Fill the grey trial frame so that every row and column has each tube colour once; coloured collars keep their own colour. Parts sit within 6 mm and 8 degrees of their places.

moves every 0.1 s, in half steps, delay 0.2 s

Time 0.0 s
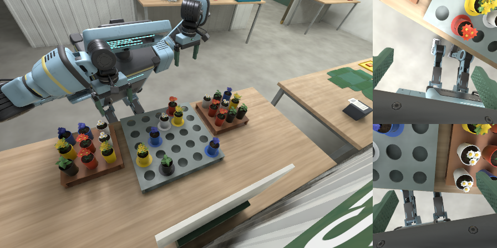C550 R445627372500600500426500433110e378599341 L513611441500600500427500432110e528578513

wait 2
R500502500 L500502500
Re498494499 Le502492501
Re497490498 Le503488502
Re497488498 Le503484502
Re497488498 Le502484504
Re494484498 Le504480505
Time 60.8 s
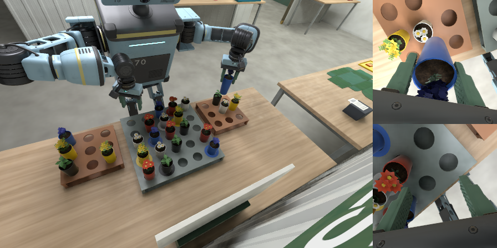C550 R451646390501600501401500515067e381581361 L566628428500600501401500515050e595596498

R430500446 L439498410e479476401
R429500445 L439498410e471470404
R429500445 L439500410e464476405
R429502445 L439500410e457486406
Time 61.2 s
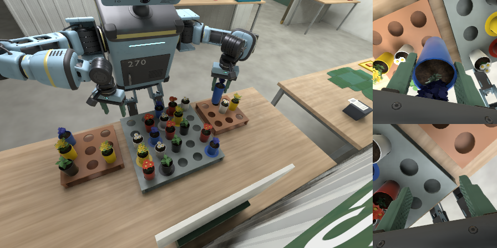C550 R435646377501600501401500515067e360583368 L552628408500600501401500515050e592593474

R429504445 L439504410e450496407
R431504444 L439504410499500502500e444496413
R430506446 L441514411e440502418
R430506446 L443526415e438506426
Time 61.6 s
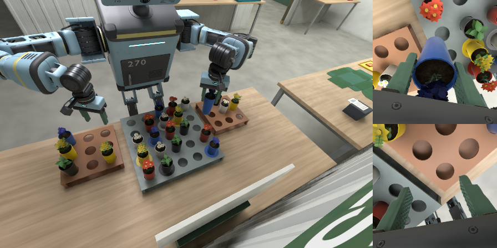C550 R419647365501600501401501515067e344588378 L539628388500600501401500515050e582590453

R429510445 L449546426e442518436
R432512447 L460564441e455528456
R437516452 L479588465e476542477
R443520457 L494598488e494550495
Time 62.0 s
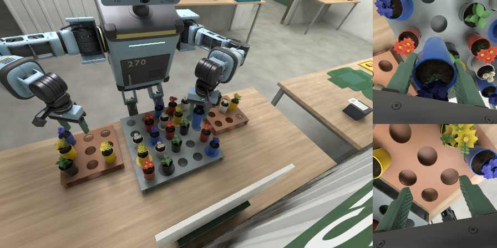C550 R404648353501600501401500515067e335592387 L527636371500600501401500515050e569591436

R458526468 L501592498e501548503
R471526477 L502574501e501538503
R484518488 L502540501e501520503
L502512501
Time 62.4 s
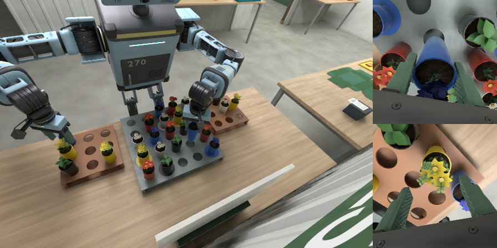C550 R393653344501600501401500515067e331594392 L525656367500600501401500515050e565601433

hold
hold
hold
hold
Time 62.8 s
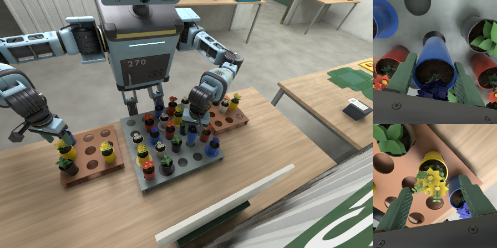C550 R391655343500600501401500515067e331594392 L525659367500600501401500515050e565603433

R503500495500500500496 L501512498501498498500
R503502490498500499500 L502526496
R502522492 L502544496
R501544498500502500496 L501554498
R500558500 L499550502
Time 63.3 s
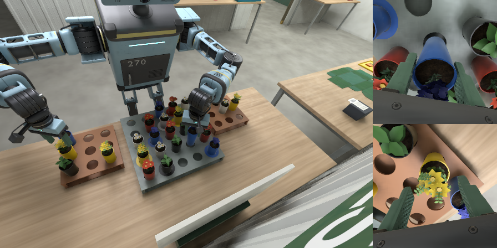C550 R392655342501600500401500515063e331594391 L525662367501600501401501514050e564605433

R500564500 L498536499
R500554500 L500518500
R499540502
R499520502
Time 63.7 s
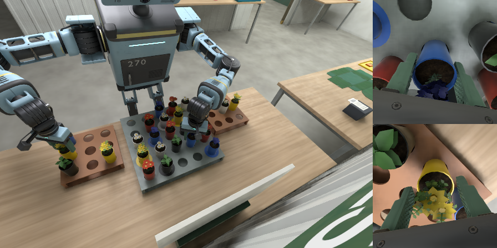C550 R392667342500600500401500516059e333596390 L525673367501600501401501514050e563611433

hold
hold
R500500500500498500496 L498500499500500500517
hold
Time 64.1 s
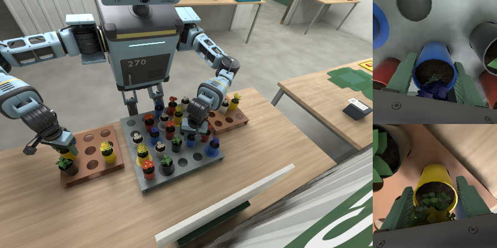C550 R392672342500600500401500516059e333597389 L525673367501600501401501514050e564611433

R500500500500500500496 L500500500
hold
R500500500500500500496
hold
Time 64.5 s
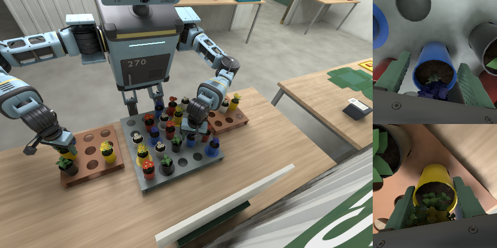C550 R392672342500600500401500515051e333597389 L525673367501600501401501514067e563611433

R500500500500500500496
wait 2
R500476500 L500472500
R500450500 L500440500e506464496
R500428500 L500414500
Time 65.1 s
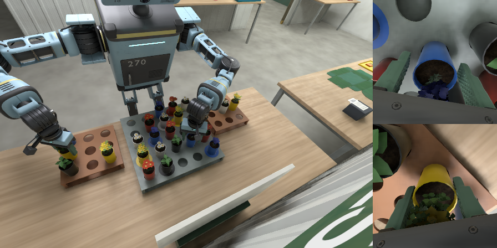C550 R392672342500600500401500515050e333597389 L525673367501600501401501514067e563611433

R504418502 L502410505
R511430510 L511432514
R525452521 L524464527
R546466538500500500506 L535480543
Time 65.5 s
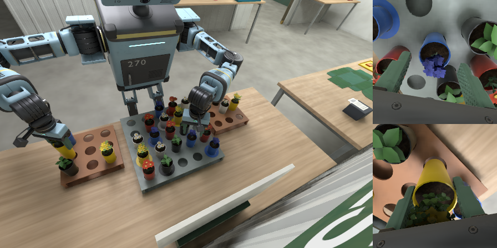C550 R392658342501600500401501515050e332595391 L525656367501600501401501514067e565602433

R565470554e514484480 L545484555
R574478563e525480472 L550488562
R578486564e533480465 L553492566
R576492563 L554496566
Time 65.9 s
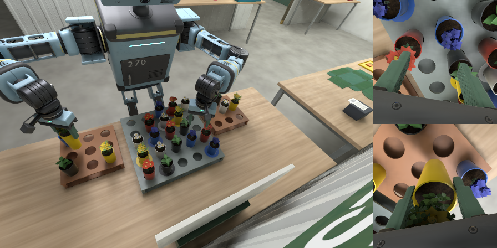C550 R401649350500600500401500515050e333593389 L532650376501600501401501514067e573600440

R576494563 L554498566e546492571
R576496563 L553498566
R575498565 L554498566
R576498563 L554500566501500498500
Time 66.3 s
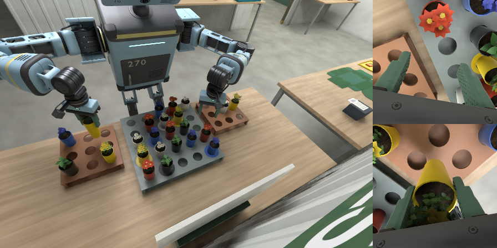C550 R418647364500600500401500515050e342589380 L544649391501600501401501514067e584599456

R576498563e585472452 L554502566
R578502564 L554504566500500500500
R576504563 L554504566
R576508563500500500500 L553508566
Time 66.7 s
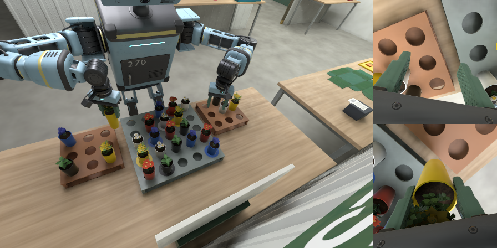C550 R435647379500600500401500515050e358584369 L556649406501600501401501514067e592599473

R576512563e612488470 L549510564
R573520560e612492479 L547514558
R567528555 L542518551
R549538541 L532522540
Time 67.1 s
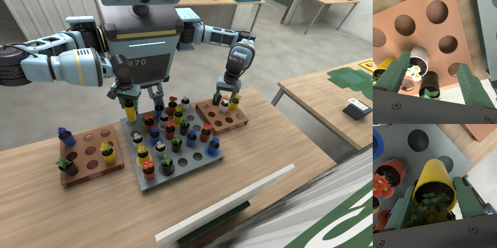C550 R452649393500600500401500515050e383581361 L568650420501600501401501514067e595599492

R532544526 L522524528
R514528511 L511516514
R503508504
hold
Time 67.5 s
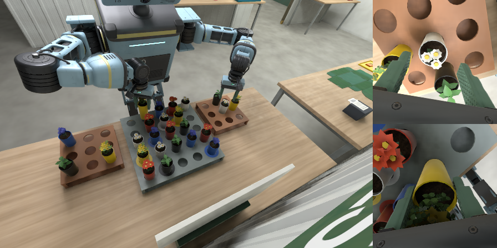C550 R464657403500600500401500515050e402585359 L575655430501600501401501514067e595600503

L500500500
R500500500 L500504500500500500496
R499512502 L499522502
R499526506503500499500 L499544502500500500496
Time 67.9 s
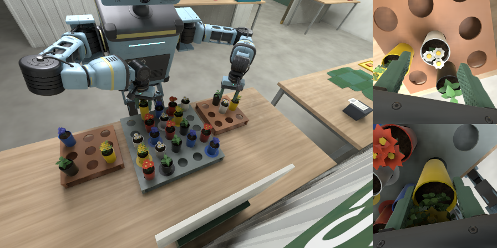C550 R464659404500600500401500515050e403586359 L576656430501600501401501514067e595600504

R499542506 L500558500500500500496
R499552502 L501562498
R500550500e507528499 L500554500e500508496
R500536500e507516499 L500540500
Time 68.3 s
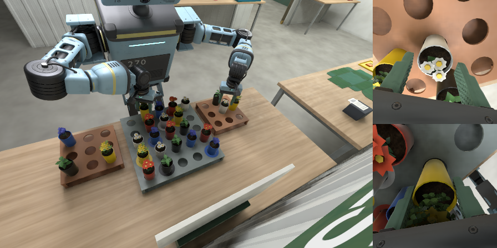C550 R464666405501600502401500515050e403590358 L576666430501600501401501514059e595602504

R500516500 L500520500
hold
R500500500
R500502500502500501517 L500500500499500502496
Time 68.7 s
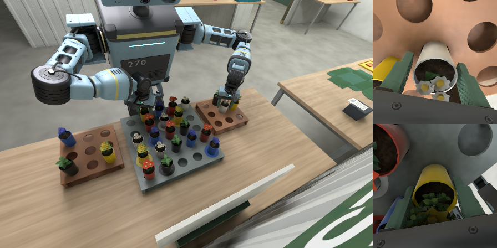C550 R464673405501600501401500515050e405594358 L576673430501600501401501515059e595604503

hold
hold
L500498500500500500496
hold
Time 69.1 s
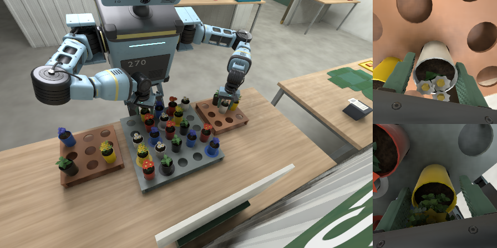C550 R464673405500600502401500515067e405595358 L576673430500600501401500514055e594604503

L501500498500500500496
hold
L500500500500500500496
hold
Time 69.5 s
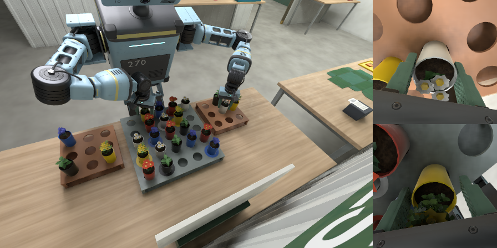C550 R464673405500600502401500515067e405595358 L576673430500600501401500514050e594604503

hold
R500470500 L500478500
R500438500 L500452500
R499416502 L500426500
R496410500 L496414498
R488428488 L492406485
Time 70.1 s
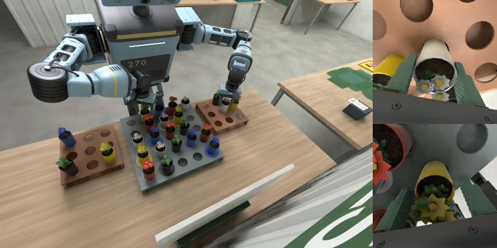C550 R464666404501600502401500515067e403591358 L576668430500600501401500514050e595603504

R476456471e453470506 L483408467e503474457
R461474452 L470422443e502474432
R448482437 L461436425
R441486429 L454452416
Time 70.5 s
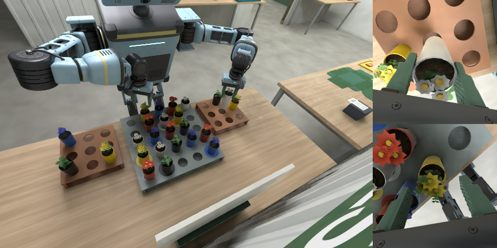C550 R461651402500600502401500515067e396581359 L574649427500600501401500514050e595598500

R440490427 L453466413
R440492427 L453472408
R439496428 L452476406500500500500
R438498426497502501500 L450482407e463482402
